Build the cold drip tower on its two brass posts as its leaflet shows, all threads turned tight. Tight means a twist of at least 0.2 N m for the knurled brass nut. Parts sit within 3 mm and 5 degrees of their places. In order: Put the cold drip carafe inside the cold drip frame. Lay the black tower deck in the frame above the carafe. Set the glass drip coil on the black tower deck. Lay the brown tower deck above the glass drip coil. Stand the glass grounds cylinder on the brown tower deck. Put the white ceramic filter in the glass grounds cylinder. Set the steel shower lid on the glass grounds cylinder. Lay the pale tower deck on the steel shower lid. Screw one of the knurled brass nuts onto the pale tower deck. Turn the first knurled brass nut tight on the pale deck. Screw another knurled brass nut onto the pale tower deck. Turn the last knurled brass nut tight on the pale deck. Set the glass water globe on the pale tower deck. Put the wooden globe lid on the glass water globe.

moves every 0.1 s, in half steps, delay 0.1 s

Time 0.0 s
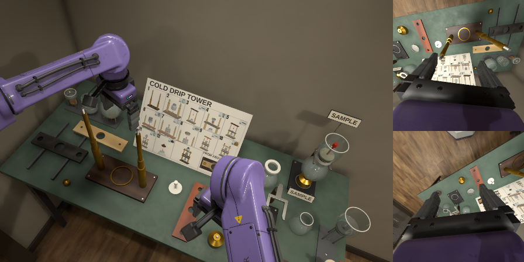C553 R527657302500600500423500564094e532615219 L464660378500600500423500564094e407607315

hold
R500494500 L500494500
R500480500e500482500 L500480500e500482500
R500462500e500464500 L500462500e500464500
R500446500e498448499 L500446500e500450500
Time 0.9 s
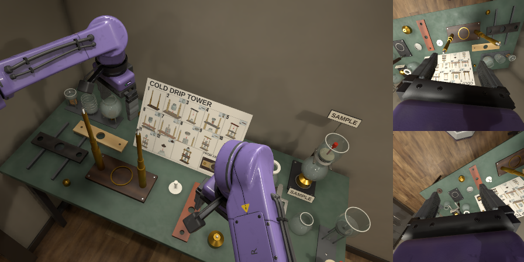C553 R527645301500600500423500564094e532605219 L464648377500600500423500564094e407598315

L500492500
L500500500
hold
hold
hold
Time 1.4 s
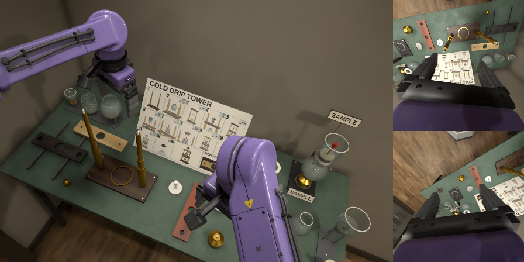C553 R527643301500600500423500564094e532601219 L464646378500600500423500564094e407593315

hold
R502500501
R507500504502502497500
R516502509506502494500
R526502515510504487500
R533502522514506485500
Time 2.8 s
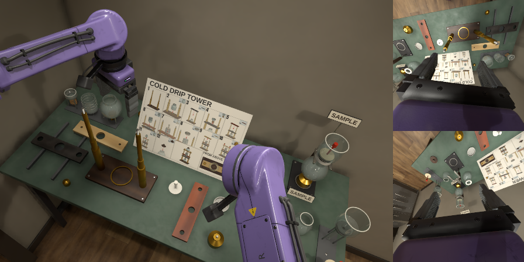C553 R548640316532590531432499573094e533600216 L464646378500600500423500564094e407593315

R559442565556498468500e503500479
R548432565558494472500e503498479
R533426566560488473500e503498479
R516420563561480475500e503498476
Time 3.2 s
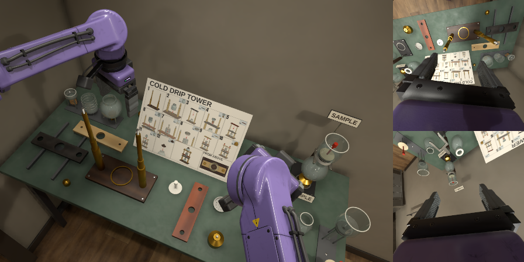C553 R559631328547567557431488571094e533600213 L464646378500600500423500564094e407593315

R495420560561470480500e503500476
R474422552557462485500e504500474
R454428543553456489500e505502475
R436432530549448492500e506504474
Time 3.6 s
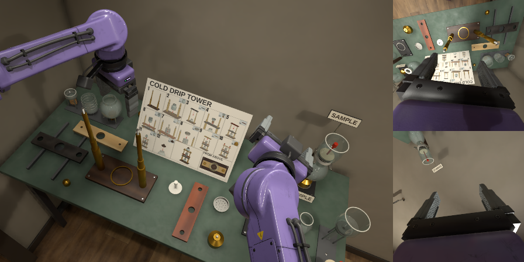C553 R559617339542536583419474552094e534600209 L464646378500600500423500564094e407593315

R424438518544442496500e509508473
R418440501537436501500
R418440482529434506500e517514471
R422448463520432509500e521518468
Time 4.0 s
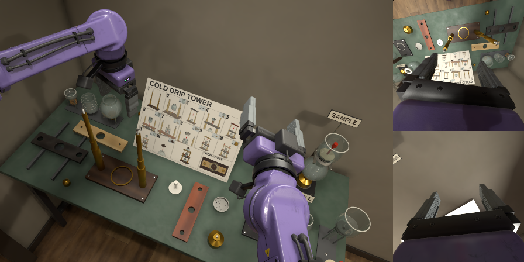C553 R547605343512509599407467514094e534601205 L464646378500600500423500564094e407593315

R427470446506432510500e522522467
R438502431488434509500e521522468
R450532420472440504500e518520469
R464558412458446501500e517520471
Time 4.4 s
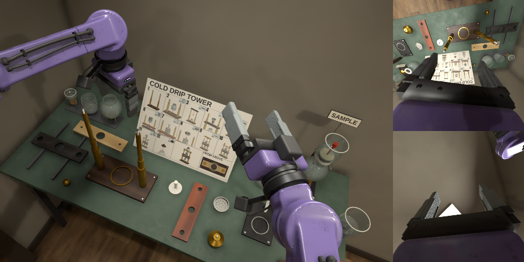C553 R534599335471502596411461474094e538604199 L464646378500600500423500564094e407593315

R482578404446456496500e513520473
R504594398437468493500e512520475
R528604393430480489500e512520475
R549610389426490484500e513520478
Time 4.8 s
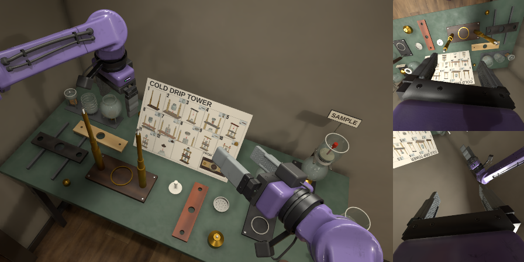C553 R530611318446529579420453463094e541608193 L464646378500600500423500564094e407593315

R566608388423500480500e512518479
R580604387424508479500e510516483
R590594386426518475500e507516483
R597582386432524474500e507516483
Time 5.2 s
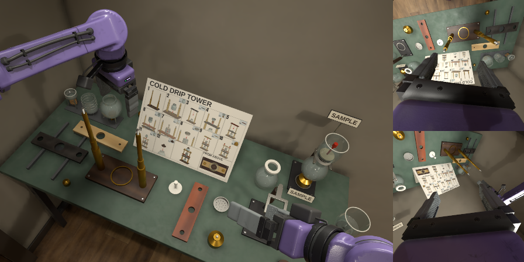C553 R541630298450565557415449484094e543611189 L464646377500600500423500564094e407593315

R598568388436528471500e506514485
R598556393442530473500e505512487
R594544400447530471500e504512489
R590534407453530473500e503512490
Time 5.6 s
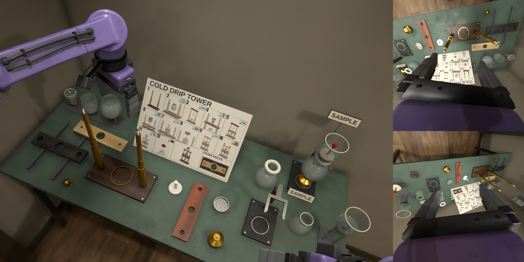C553 R558644279470590532408464516094e545615185 L464646377500600500423500564094e407593315

R579524417460530474500e503510490
R570516425465528477500e502508492
R558510437471522478500e501506494
R547506448478518482500e502504497
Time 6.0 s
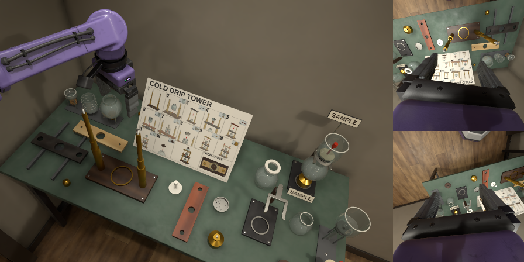C553 R573649263489599512409485540094e545617183 L464646378500600500423500564094e407593315

R534502462483514485500e502504497
R522500474489510491500
hold
hold
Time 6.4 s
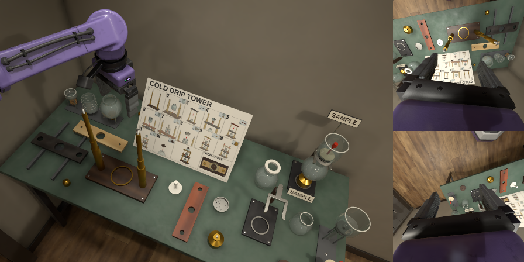C553 R580650256499600501413499549094e546618182 L464646378500600500423500564094e407593315

R500500500
hold
R500500500
hold
B502500505
B506500519
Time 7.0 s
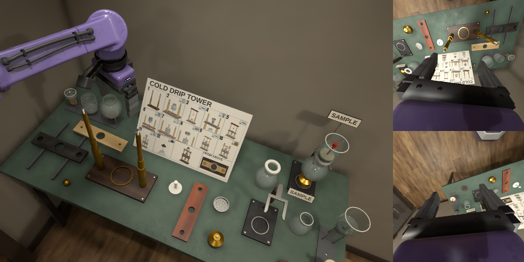C553 R581650255500600500413500550094e546618182 L464646378500600500423500564094e407593315

L499500502 B511500537
R499500509 B516501553
R498500511498500499500 L496504507 B520501564
B521501568
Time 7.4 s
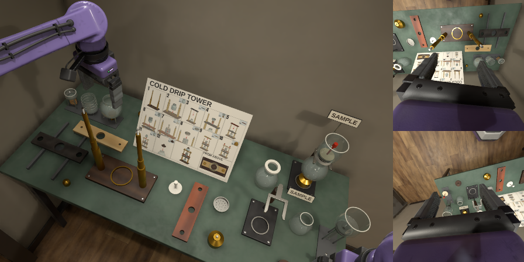C553 R580650276499600500408499539094e552618196 L450646384500600500417500555094e402593316

L496502502 B520501565
B517501557
B513501543
L502498497 B508500525
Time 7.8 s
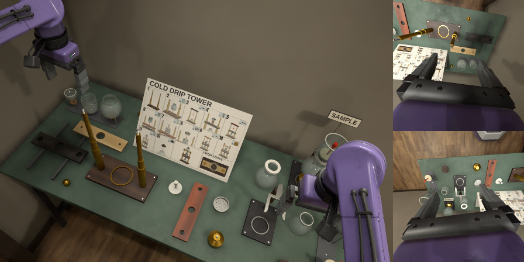C553 R574650310500600500403500523094e560617227 L426646393500600500408500539094e391593317

R501500494
L505496496
L505496496
hold
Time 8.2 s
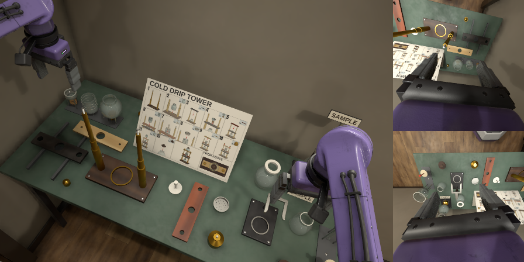C553 R572650314500600500402500520094e562618234 L422646393500600500407500537094e388593316

R499498502 L499502502
hold
hold
hold
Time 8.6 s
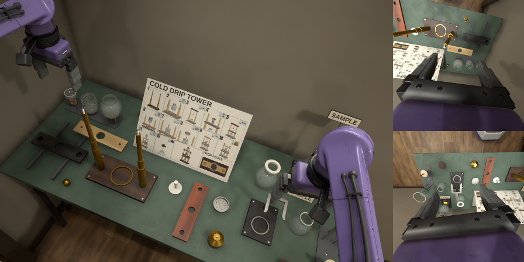C553 R572650314500600500402500520094e562618234 L423646393500600500407500537094e389593317

R504506500503502499496
R513516505505504499500
R530538513511508497500
R547560518516512496500
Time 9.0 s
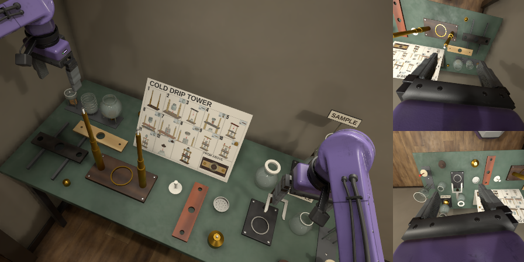C553 R574651314501600502402500521090e562618233 L422646393500600500407500537094e389593316

R566584525525518494500
R580602530528522491500
R589612534532524489500
R591618535531524486500
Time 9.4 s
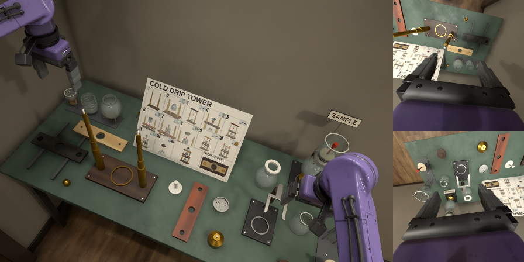C553 R586667319505599516405500533090e567628230 L423646393500600500407500537094e389593316

R589620534531524486500
R587622530530522485500e514560485
R585624529528522484500e511552493
R581624529525520485500e508540502
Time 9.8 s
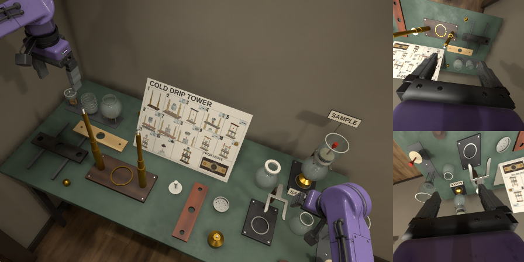C553 R601688326516593532411500546090e570639227 L423646393500600500407500537094e389593316

R573628529522518485500e507530516
R564628529520516486500e506522529
R553626529519512488500e504514540
R542616527516510489500e502510548
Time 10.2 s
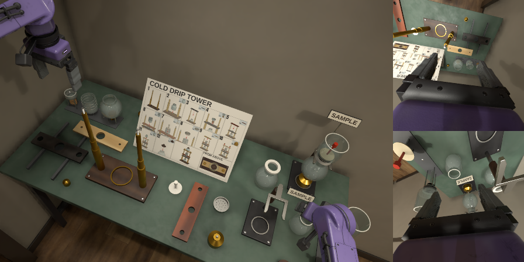C553 R614711331528587541417500556090e572645231 L423646393500600500407500537094e389593316

R530594520512506491500e501510545
R520568514509504493500e500510535
R511538509e501512519
R504518505504502498500e499504509
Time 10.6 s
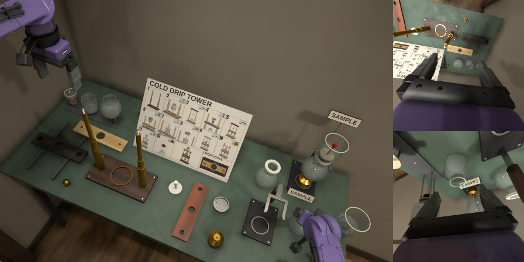C553 R620728335533583546419500559090e572647239 L423646393500600500407500537094e389593316

Re501504503
hold
hold
hold
hold
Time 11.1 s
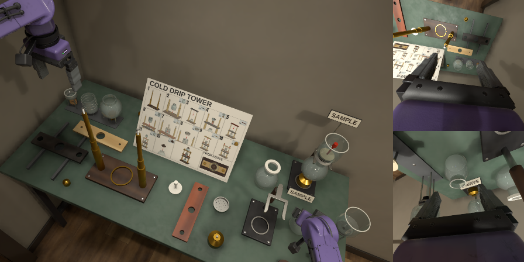C553 R620729335534582546420500559090e572648240 L423646393500600500407500537094e389593316

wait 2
R502506501
R502516504
R505534507
R509550512
R512562514
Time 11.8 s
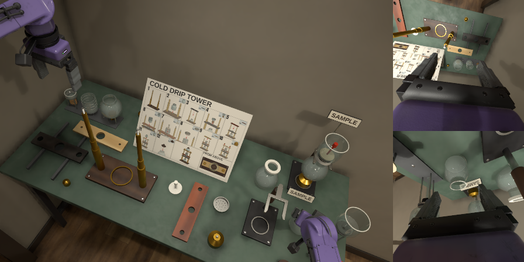C553 R620732336534582546420500559090e572648242 L423646393500600500407500537094e389593316

R511566516
R511566516
R511564516
R511554513
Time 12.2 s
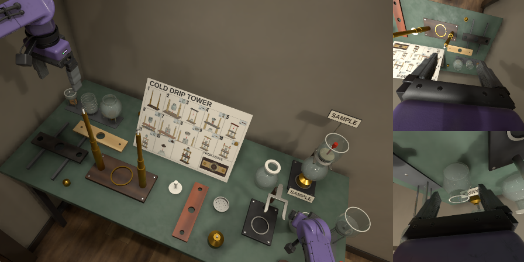C553 R622743339534582546420500559090e571653251 L423646393500600500407500537094e389593316

R508542510
R506524506
R502512504
hold
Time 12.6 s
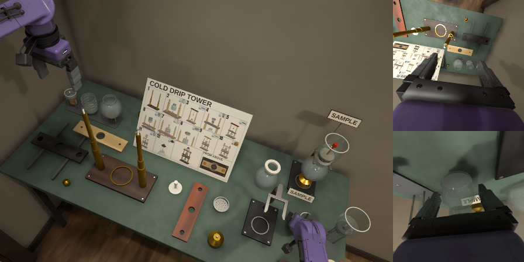C553 R624752341534582546420500559090e569658257 L423646393500600500407500537094e389593316

R501500498498500499500
hold
R500498500500500500470
hold
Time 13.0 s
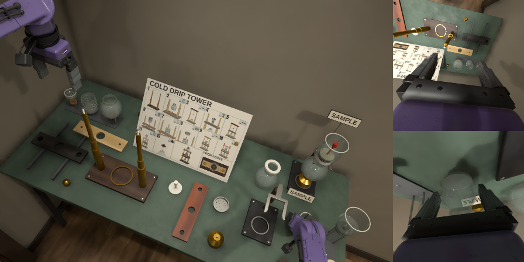C553 R624752341534582546420500559090e569659258 L423646393500600500407500537094e389593316

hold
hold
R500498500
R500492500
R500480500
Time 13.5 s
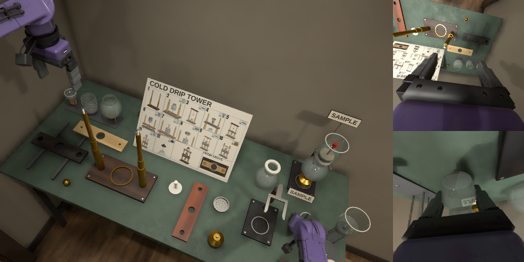C553 R624752341534582546420500559071e569659257 L423646393500600500407500537094e389593316

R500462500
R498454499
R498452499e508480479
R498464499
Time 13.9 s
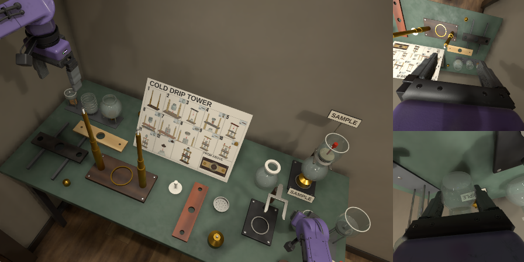C553 R624746341534582546420500559071e570655255 L423646393500600500407500537094e389593316

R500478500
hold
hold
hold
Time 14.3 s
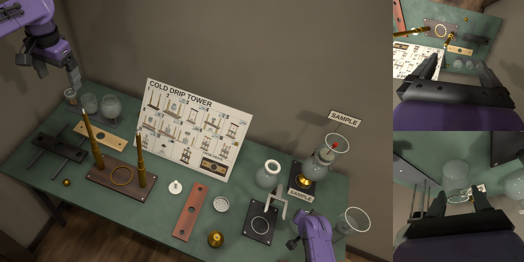C553 R624742341534582546420500559060e570653253 L423646393500600500407500537094e389593316

hold
hold
R500500500500500500530
hold
hold
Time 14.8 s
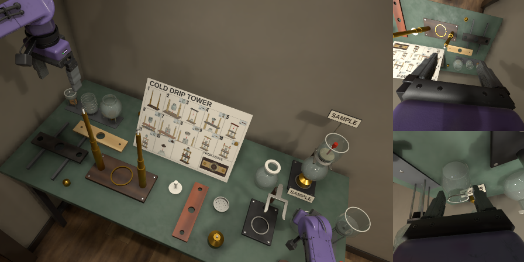C553 R624742341534582546420500559081e570654253 L423646393500600500407500537094e389593316

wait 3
R499504497
R499512497
R501528498
R505540503
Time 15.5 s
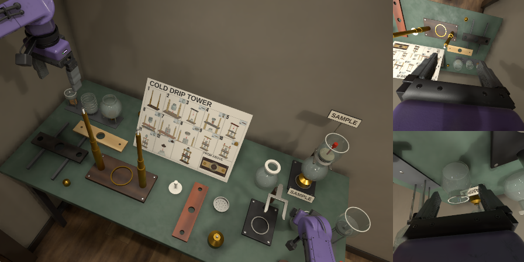C553 R624743341534582546420500559090e570654253 L423646393500600500407500537094e389593316

R506544506
R508540507
R503526506
R502514504
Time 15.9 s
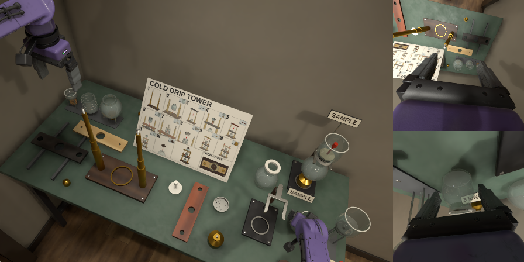C553 R625750342534582546420500559090e569659257 L423646393500600500407500537094e389593316

hold
hold
hold
R500500500500500500470
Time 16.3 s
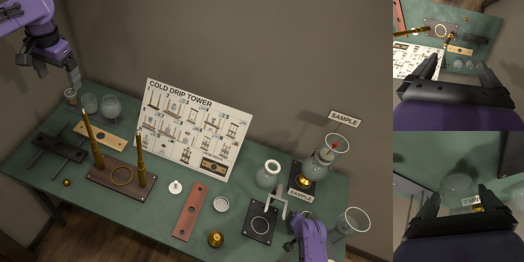C553 R625752342534582546420500559090e568660258 L423646393500600500407500537094e389593316

hold
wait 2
R500496500
R500492500
R500478500
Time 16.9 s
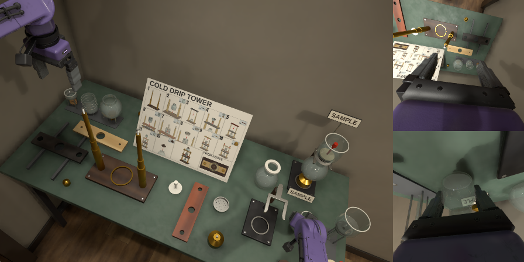C553 R625752342534582546420500559071e568660258 L423646393500600500407500537094e389593316

R498464499
R498454499
R498454499
R500464500
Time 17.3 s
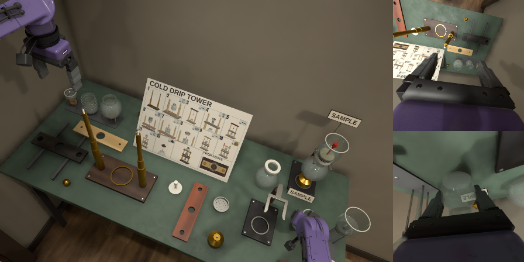C553 R625747342534582546420500559071e569657257 L423646393500600500407500537094e389593316

R500478500
hold
hold
hold
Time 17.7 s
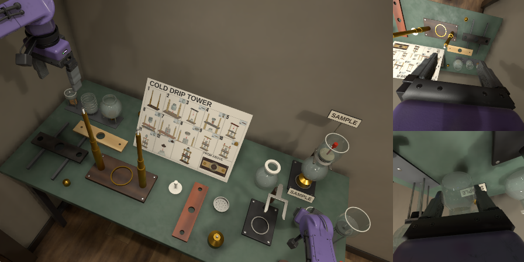C553 R625742342534582546420500559071e570654255 L423646393500600500407500537094e389593316

R495494493
R492488482e506490474
R484476456e510476439
R473466431e514476406
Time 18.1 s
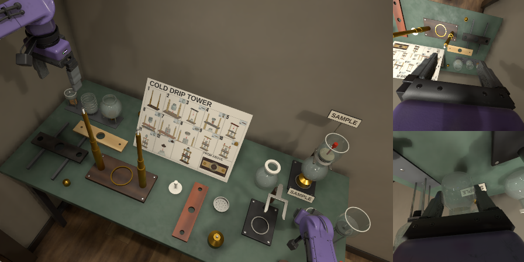C553 R625741340534582546420500559071e570653253 L423646393500600500407500537094e389593316

R456454409e510480369
R439450406500498500500e501510348
R415456427499494502500
R397468458500492500500
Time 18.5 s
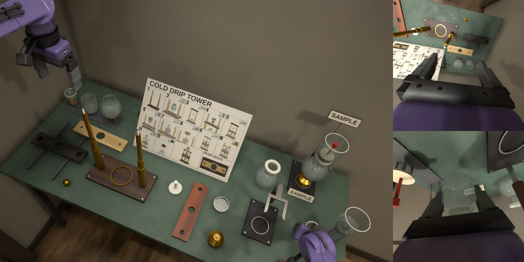C553 R617733324534582546419500559071e572650232 L423646393500600500407500537094e389593317

R376482494500488500500
R362494521500486500500
R353498537499484502500
R347502543499484502500
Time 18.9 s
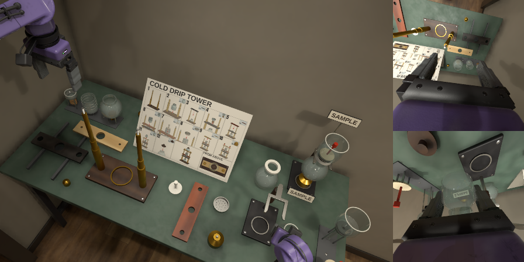C553 R595730323531582549415500553071e570656218 L423646393500600500407500537094e389593317

R346502544500484500500
R346504544500484500500
R347502543500484500500
R347502543501484503500
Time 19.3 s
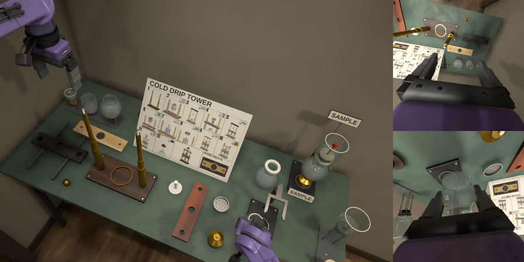C553 R567731331526582551411501545071e572650227 L423646393500600500407500537094e389593316

R347502543501484503500e491470611
R346504544500484500500e484476618
R346506544500484500500
R348508545500484500500
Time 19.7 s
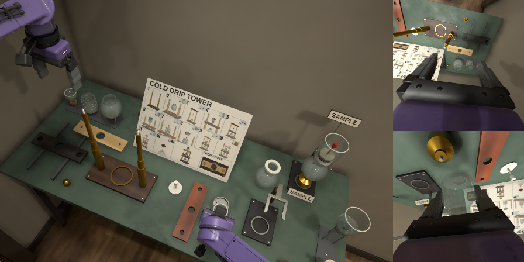C553 R539731338521582553407501536071e570644247 L423646393500600500407500537094e389593316

R349508548501486503500
R351508549502486501500
R351510549502488501500e429510621
R352512547500488500500
